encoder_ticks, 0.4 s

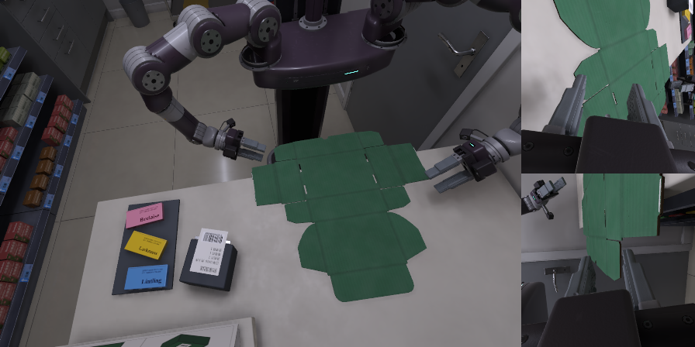R joints 64 78 10 108 -127 -64 61, 260 -234 894, 36 90 -26, 15 -33 -93, 34. L joints 29 57 19 78 -121 -67 83, 485 224 957, 17 -81 -56, -45 -57 69, 49. Torso joints 797. Base. Camera 752 -236 1605, -50 -1 -87, 13 99 -9
2777,2939,2166,3275,598,1315,2744,34,2381,2694,2268,2938,675,1287,2990,49,797,0,0,2048

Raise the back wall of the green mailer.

2720,3147,2112,3061,470,1124,2987,34,2319,2918,2112,2671,502,1028,3266,52,797,0,0,2048
